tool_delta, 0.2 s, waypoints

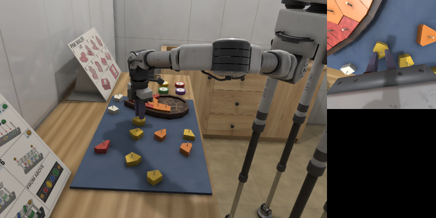R -71 480 845, 1 100 0, 59 0 -80, 20. Base. Camera 531, 2 47 88, 100 -5 0

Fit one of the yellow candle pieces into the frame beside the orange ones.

R500500506500500501500 B500500500
